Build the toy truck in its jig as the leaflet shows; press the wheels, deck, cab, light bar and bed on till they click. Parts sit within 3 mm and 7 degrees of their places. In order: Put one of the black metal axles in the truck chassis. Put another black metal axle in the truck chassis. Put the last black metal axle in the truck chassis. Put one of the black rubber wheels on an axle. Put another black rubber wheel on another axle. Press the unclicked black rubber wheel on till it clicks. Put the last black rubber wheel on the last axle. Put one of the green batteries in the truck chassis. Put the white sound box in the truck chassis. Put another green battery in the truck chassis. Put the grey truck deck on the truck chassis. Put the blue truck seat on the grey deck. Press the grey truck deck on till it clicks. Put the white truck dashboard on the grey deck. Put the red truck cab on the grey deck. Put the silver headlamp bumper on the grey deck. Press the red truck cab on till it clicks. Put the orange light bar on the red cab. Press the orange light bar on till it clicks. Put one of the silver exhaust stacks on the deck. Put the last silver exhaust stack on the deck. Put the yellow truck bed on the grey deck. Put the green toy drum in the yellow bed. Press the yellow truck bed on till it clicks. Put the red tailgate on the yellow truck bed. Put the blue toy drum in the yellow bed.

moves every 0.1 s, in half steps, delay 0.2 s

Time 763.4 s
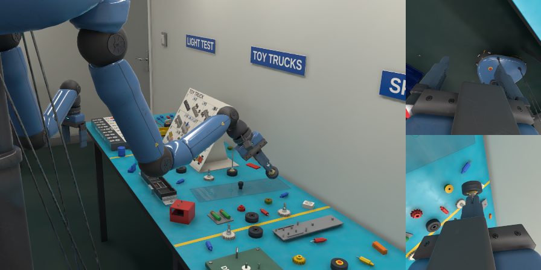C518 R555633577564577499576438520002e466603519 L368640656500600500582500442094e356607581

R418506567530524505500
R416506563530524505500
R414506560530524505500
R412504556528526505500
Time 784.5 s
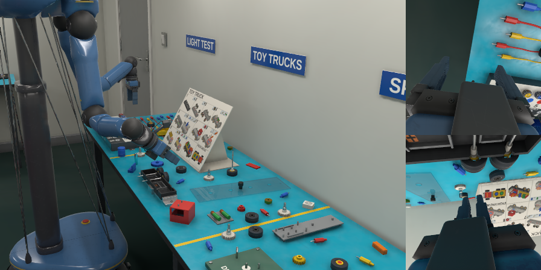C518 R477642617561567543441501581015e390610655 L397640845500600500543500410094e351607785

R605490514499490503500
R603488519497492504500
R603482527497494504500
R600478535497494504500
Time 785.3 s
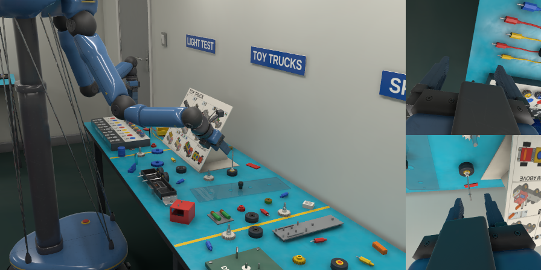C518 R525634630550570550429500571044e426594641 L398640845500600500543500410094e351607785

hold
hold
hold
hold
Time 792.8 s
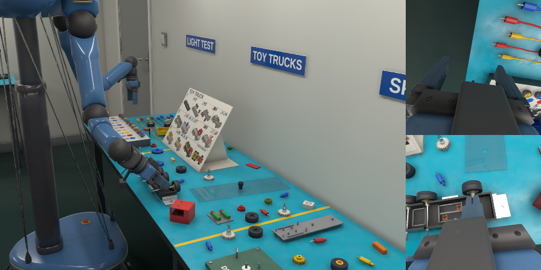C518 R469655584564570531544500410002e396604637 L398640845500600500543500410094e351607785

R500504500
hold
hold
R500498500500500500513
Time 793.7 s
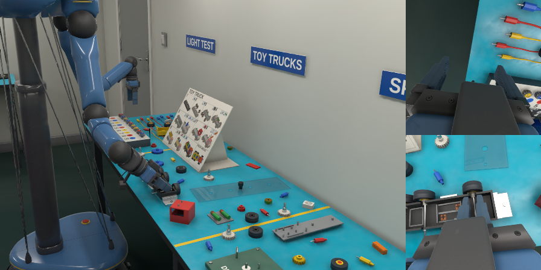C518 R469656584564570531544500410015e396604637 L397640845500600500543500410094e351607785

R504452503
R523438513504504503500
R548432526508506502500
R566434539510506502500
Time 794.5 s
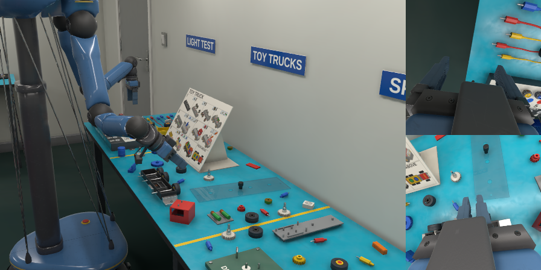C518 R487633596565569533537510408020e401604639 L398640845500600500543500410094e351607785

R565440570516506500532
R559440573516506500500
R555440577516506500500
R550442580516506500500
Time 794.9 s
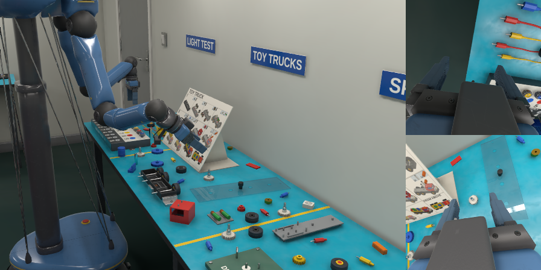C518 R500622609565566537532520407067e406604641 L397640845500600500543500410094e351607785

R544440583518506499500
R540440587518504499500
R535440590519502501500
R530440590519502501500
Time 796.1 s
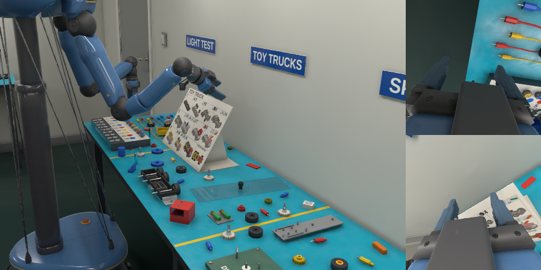C518 R519582673565549559523561424067e420601656 L397640845500600500543500410094e351607785

R495496605521492518500
R498502564514494513500
R499500519
hold
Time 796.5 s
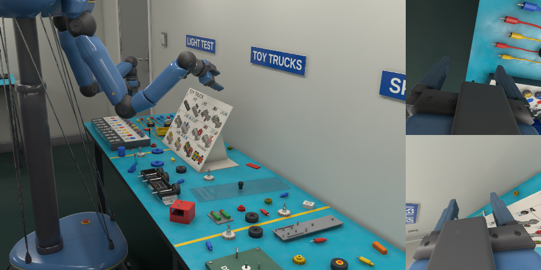C518 R518579693557547568518573434067e422601661 L397640845500600500543500410094e351607785

R498500496
hold
hold
R495504550508496511500
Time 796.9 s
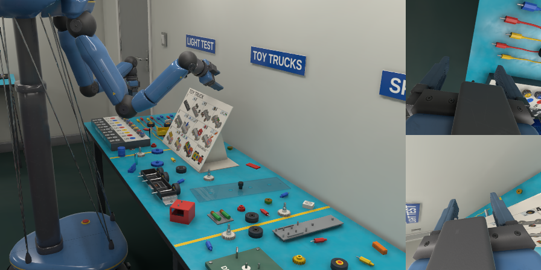C518 R518579693556547568518574435067e422601661 L397640845500600500543500410094e351607785

R487506598517492523500
R482506614519490526500
R476506613517490527500
R470504609515492528500
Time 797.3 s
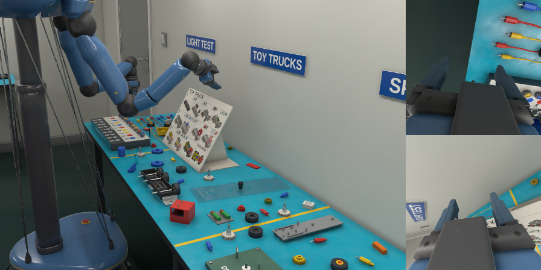C518 R515580710546547576510582443067e424600666 L398640845500600500543500410094e351607785

R466504607515492528500
R461506605513490529500
R455506603512490530500
R450506602511490528500
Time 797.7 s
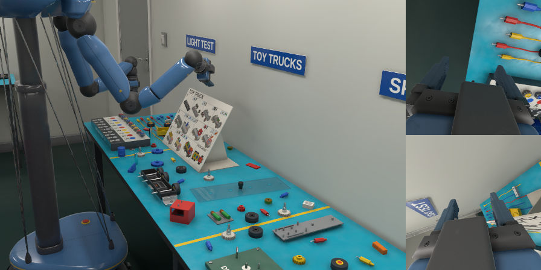C518 R509582732533546582497588452067e425599673 L398640845500600500543500410094e351607785

R447504601509490529500
R443504596507492530500
R439504594505492531500
R433506590503490530500
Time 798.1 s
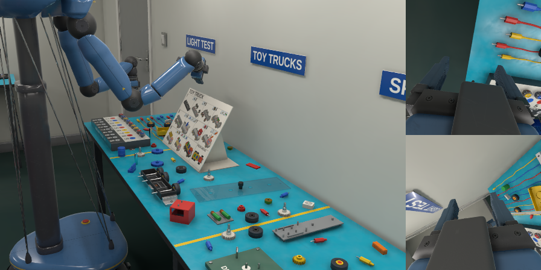C518 R498583755515546588479588458067e425598681 L398640845500600500543500410094e351607785

R429506588503490530500
R427506584503492530500
R426506583500492530500
R427520575496492531500
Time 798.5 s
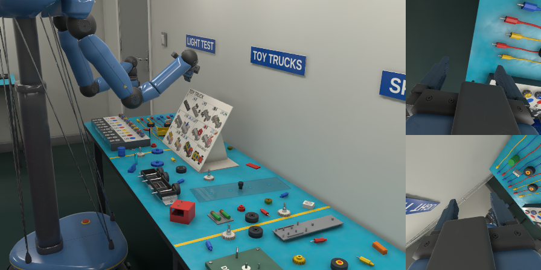C518 R483585775498546589461582457067e423597689 L398640845500600500543500410094e351607785

R429540567491496534500
R439566555487500534500
R447584544483502532500
R449590536482502530500
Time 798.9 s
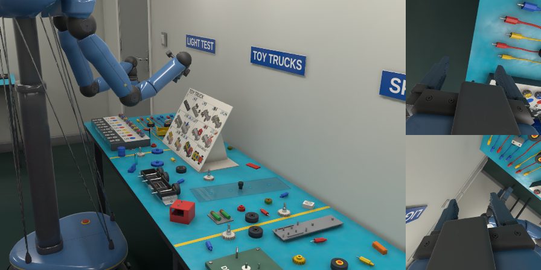C518 R467591791483548586444568452067e420597696 L397640845500600500543500410094e351607785

R446590531479502529500
R443592526478504527500
R440592523478504527500
R436590516477504526500
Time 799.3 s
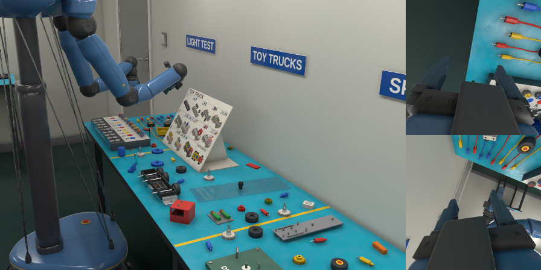C518 R455612799473555579430545445067e415598699 L398640845500600500543500410094e351607785

R433588511477504524500
R433590506476504522500
R433586502476504519500
R437578497478502519500
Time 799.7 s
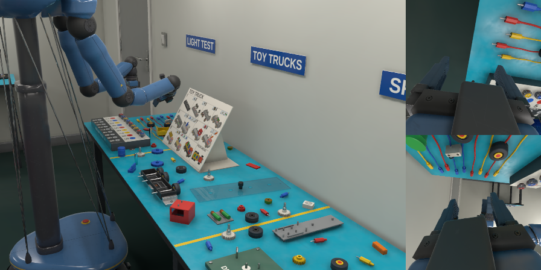C518 R441632803463562570421520441067e411599701 L397640845500600500543500410094e351607785

R445566495481502515500
R469536496489502508500
R489510497
hold
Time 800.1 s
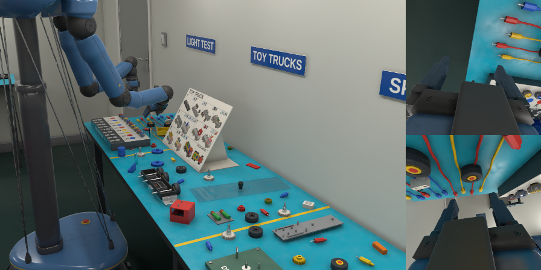C518 R428648803457567560419500441067e407599703 L397640845500600500543500410094e351607785

hold
hold
hold
R501524502500500500490
R503548501
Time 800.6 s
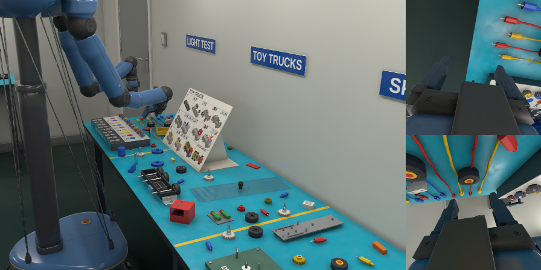C518 R427649802457567560419500442067e406600703 L398640845500600500543500410094e351607785

R502546499
R503530501
R500516500
R499508498
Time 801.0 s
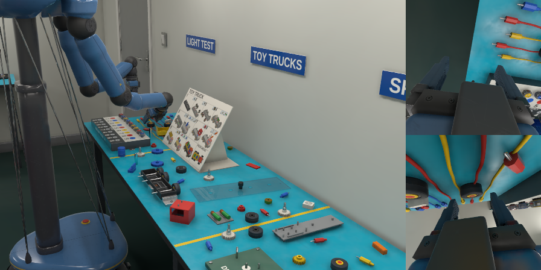C518 R428657803456567560419500442062e408598704 L398640845500600500543500410094e351607785

hold
hold
R501500502500500500460
R500500500500500500460
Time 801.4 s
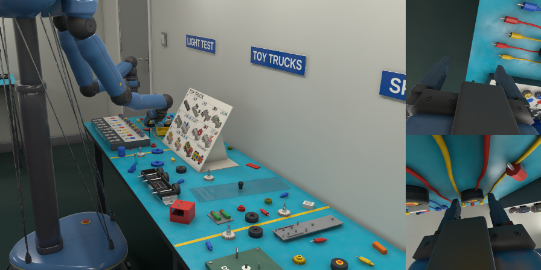C518 R428659802456567560419500442057e408598705 L397640845500600500543500410094e351607785

R498498501500500500460
R498500501500500500490
R500500500500500500490
R500498500500500500490
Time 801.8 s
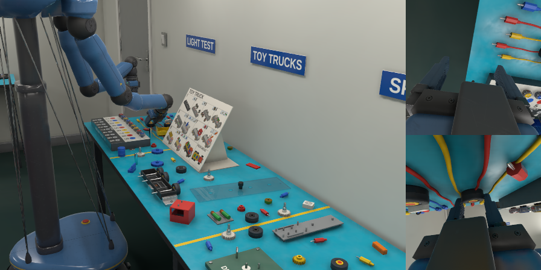C518 R428659803456567560419500442042e408598705 L397640845500600500543500410094e351607785

hold
hold
R499500498
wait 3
R500476500 L531504486494488497473
R503452496 L562508471486476496500
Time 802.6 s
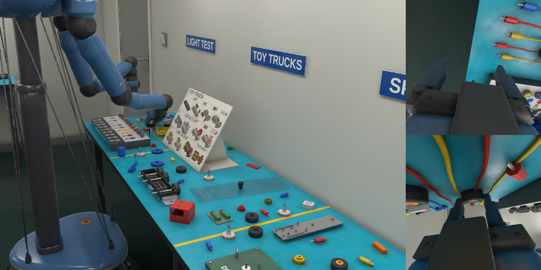C518 R428659803456567560419500442042e408598705 L397640845500600500543500410094e351607785

R507444478498498496500 L572508466483472498500
R512444455496496493500 L572508461483470498500
R519456429494496489500 L572506457483470498500
R521470407491498487500 L569504454482470501500
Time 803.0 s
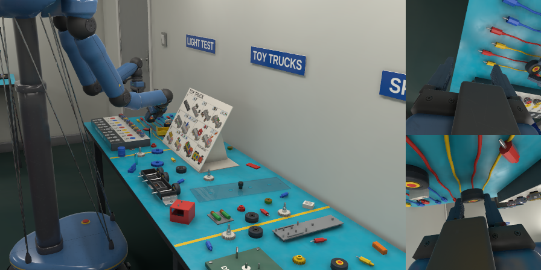C518 R429649799458569559419501441042e405601700 L410642839503599490558490419067e357605789

R519476399488498486500 L565502452480470501500
R516476398488498486500 L562500451480472504500
R511476399486502487500 L559498450480472506500
R511478397486504487500 L556496447481472508500
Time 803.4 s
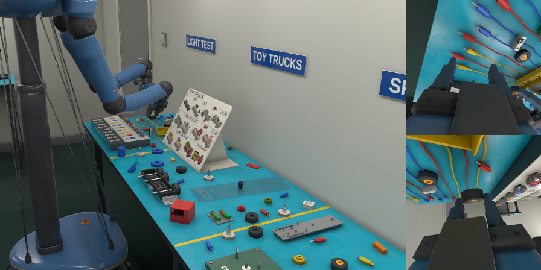C518 R433643782463575554420505440042e401605690 L424643830505598479573482434067e363602790

R517484396484508483500 L552496445481472510500
R526492395483514482500 L551494443482472512500
R530496395481518481500 L547492443482474512500
R530496395480520479500 L543494445482474512500
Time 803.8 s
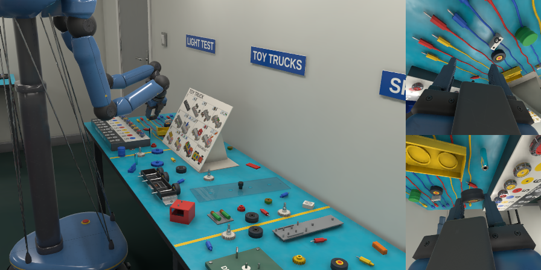C518 R436638759475584547419508442042e394609679 L437643819505594466587479455067e370599791

R526492395480520479500 L534502457480474513500
R521488396481522481500 L524508469478474510500
R516484394480524484500 L515512478479472507500
R509480393480524484500 L514514484480472506500
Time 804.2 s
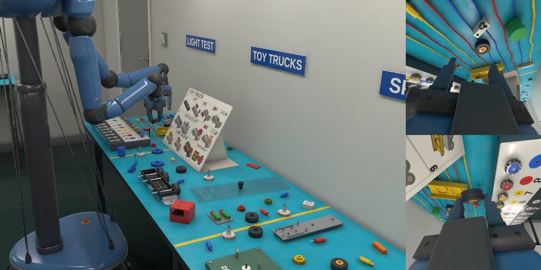C518 R443636733497593536412514455042e383611668 L447643806504587451596484479067e377595792

R501476393480524484500 L512514484479474507500
R496474395481526485500 L512512484479474507500
R493474406482524487500 L513512486480474509500
R491476423484520491500 L512510489478474510500
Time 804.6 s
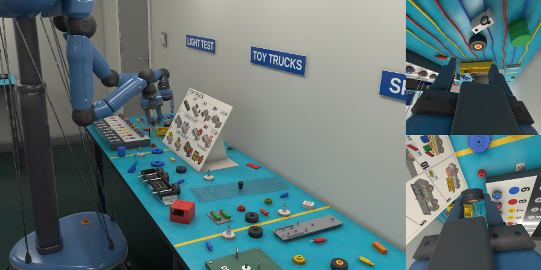C518 R444631713512596524407520468042e375611664 L449645802510580440599487499067e377595793

R494486455490512494500 L510508490478474510500
L511506492481476510500
L506504494489484506500
R500500500
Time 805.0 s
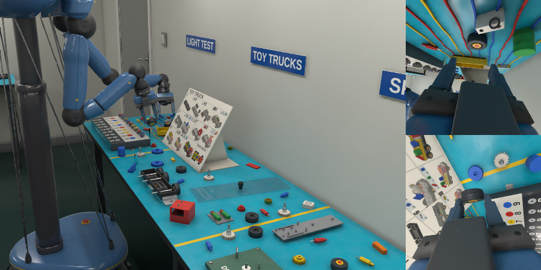C518 R442626697522597511405524479042e367610661 L452648800517570431598496521067e378594795

L499500498500500500500
hold
hold
L502526499500500500490
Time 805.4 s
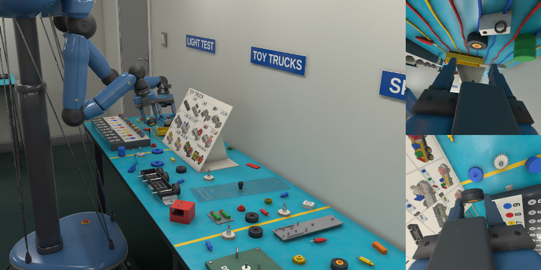C518 R442627696522597511405524479042e367610660 L453648799520567428596500527067e377594795

L501550497
L501546497
L500532500
L501518502
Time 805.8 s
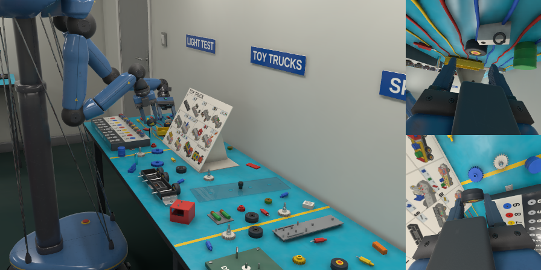C518 R442627696522597511405524479042e367610660 L453654798520567428596500527067e379593796

L500508500
hold
hold
L500500500500500500460
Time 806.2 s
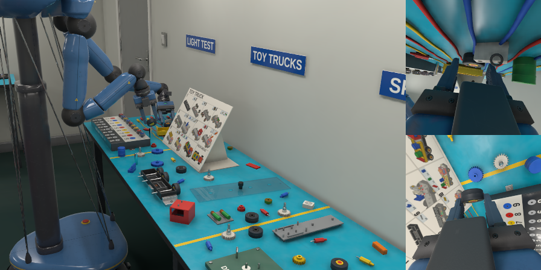C518 R442627696522597511405524479042e367610660 L454659799520567428596500527057e381591797

L500500500500500500460
L500500500500500500460
L500500500500500500490
L500500500500500500490
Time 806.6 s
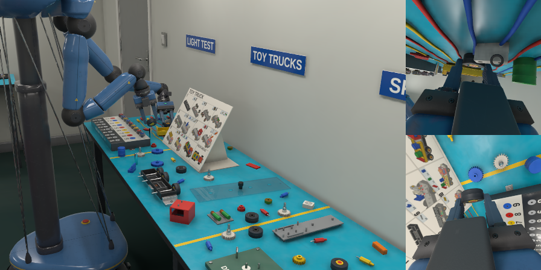C518 R442627696522597511405524479042e367610660 L454659798520567428596500527042e381591797

L500500500500500500490
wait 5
L500476500
L497454499502502499500
L491444496507506496500
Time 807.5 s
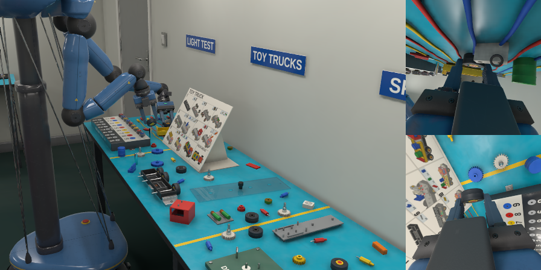C518 R442627696522597511405524479042e367610660 L454657799520567428596500527042e380592797

L485442492511512494500
L476454488516518492500
L470468487521520489500
L463474486526520489500
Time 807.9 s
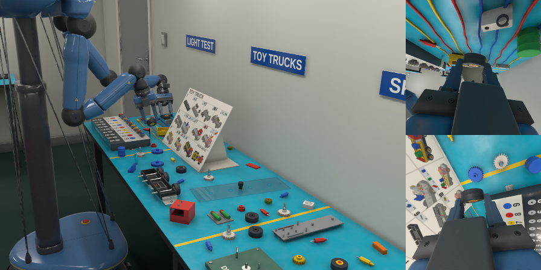C518 R442627696522597511405524479042e367610660 L451646798518571432598495521042e376596793

L459472488527522490500
L458478489527522490500
L456488490526520489500
L455498492525520487500
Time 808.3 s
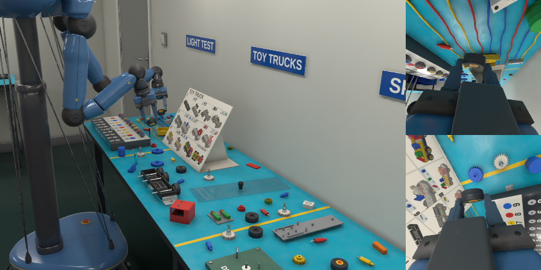C518 R442627696522597511405524479042e367610660 L443640795515582445599484503042e368602786

L456504494526522489500
L455506497526522489500
L453504498526522489500
L452498499527520490500
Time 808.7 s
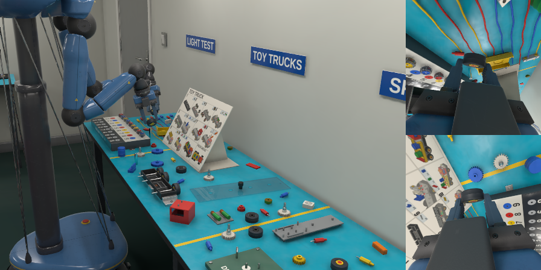C518 R442627696522597511405524479042e367610660 L433640793515590460596476483042e358607779

L450492500528520492500
L447488499526522493500
L445486500526522493500
L444482501526522493500
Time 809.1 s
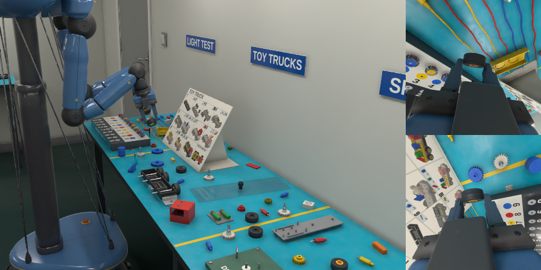C518 R442627696522597511405524479042e367610660 L420639793518596479588475460042e344610770

L442476502527522495500
L440472503528522497500
L440468503528522497500
L438464504528520497500
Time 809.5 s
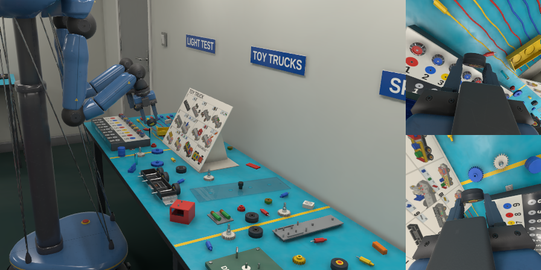C518 R442627696522597511405524479042e367610660 L407633793520598496579481441042e332611763

L443464503524518498500
L464478501514510501500
L488494499505502502500
hold
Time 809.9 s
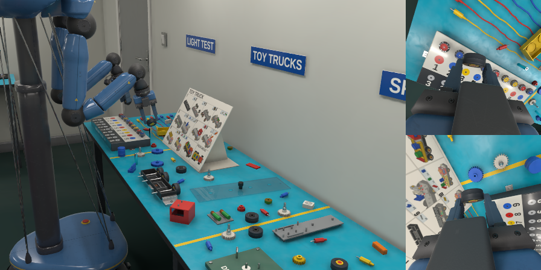C518 R442626696522597511405524479042e367610660 L396626794522597510570491429042e321610758

L503500501
hold
hold
B499498501
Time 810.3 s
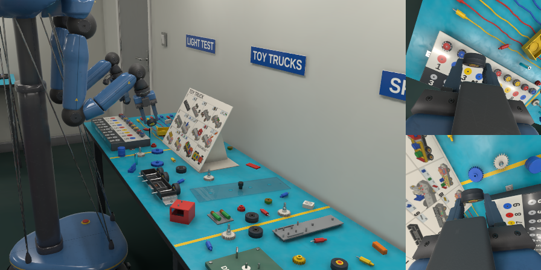C518 R443627696522597511405524479042e367610660 L396627794522597511570492429042e321610758

B497494503
B495488507
B493481511
B490475514
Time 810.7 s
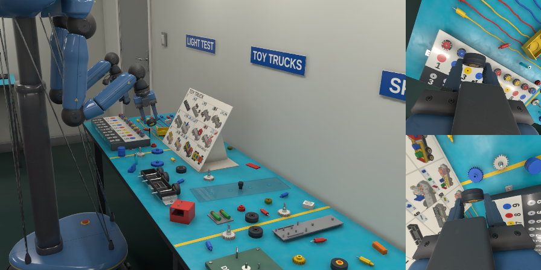C518 R442627696522597511405524479042e367610659 L395627793522597510571492430042e321610757

B487470516
B485465519
B484461522
B484458524
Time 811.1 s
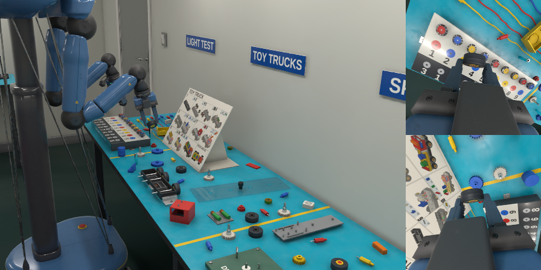C518 R444627687522597512406524474042e370610649 L392627782521597511574492433042e319610745

B483456525
B482454526
B481453526
B482453526
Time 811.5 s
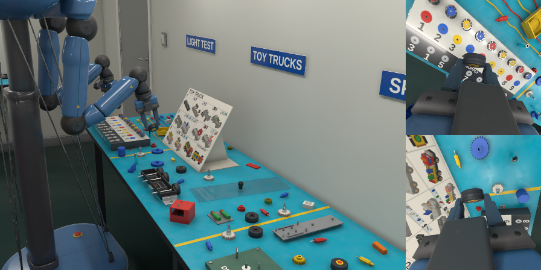C518 R447627673521597514409524466042e377610627 L387627763520597513579492440042e318610717

B482455525
B483458524
B484461523
B486464521
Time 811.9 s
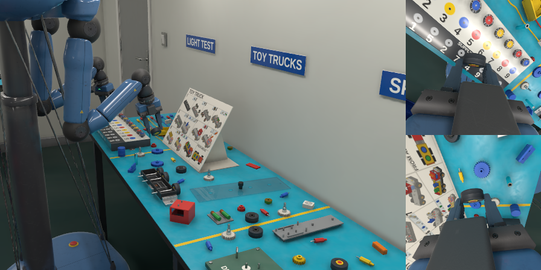C518 R451627659519597515412524459042e385610609 L385626745519597515584492446042e319610694

B487468518
B489474514
B491480511
B494486508
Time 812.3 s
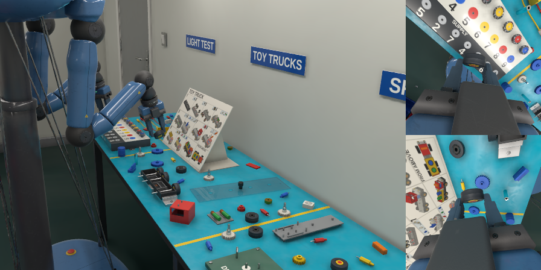C518 R455627650518597517414524454042e392610596 L384626732518597516587492451042e321610677

B497492505
B499496503
B497496503
B492491506
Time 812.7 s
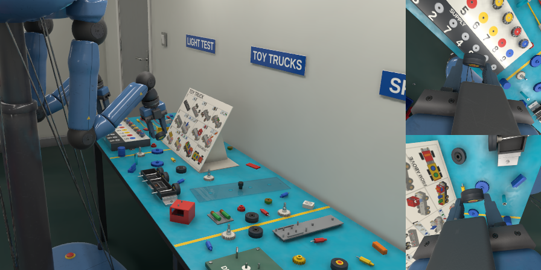C518 R456627648518597517415524453042e394610592 L383626728518597516588492453042e322610672

B487485510
B483480513
B480475516
B477471519
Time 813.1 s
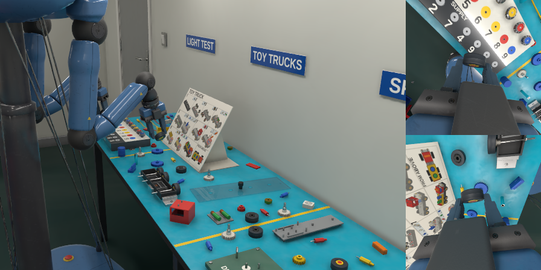C518 R456627644518597517417524450042e395610586 L381627722517597516589492455042e321610664

B475468521
B472465523
B471463525
B470462526
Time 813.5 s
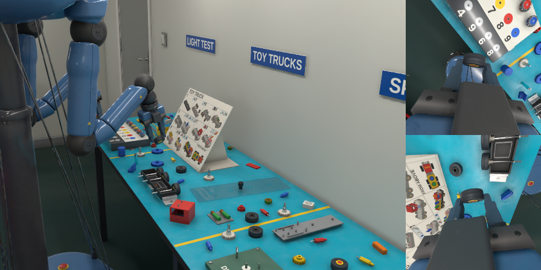C518 R456627634517597518419524446042e398610575 L377627708516597518591492460042e320610649

L501498497 B469461526
B468461526
B469462526
B471463525
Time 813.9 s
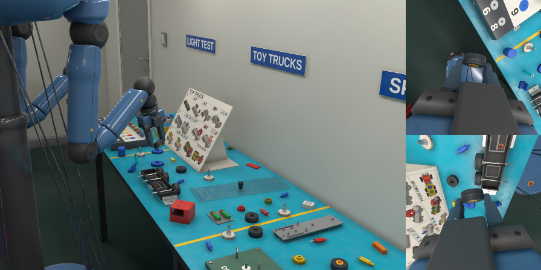C518 R457626620515597519424524440042e404610557 L372627687515597519594492468042e320610625

B473465523
B475469521
B478473518
B481477515
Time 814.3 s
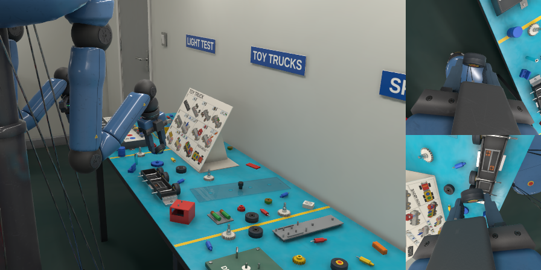C518 R459626607514597521429524434042e411610540 L369626667513597520596492475042e322610601

B485481513
B489486510
B493492506
B497497502
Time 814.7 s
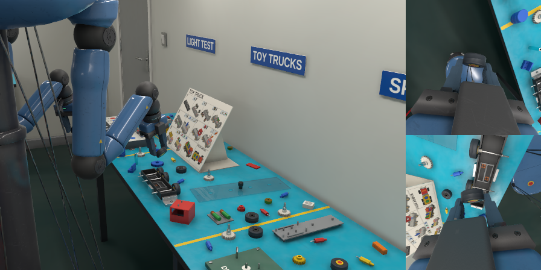C518 R460626599513597521432524431042e416610529 L368626655512597521597492479042e325610586

B496497502
B491494506
B483489511
R501498493500500500500 B476484515
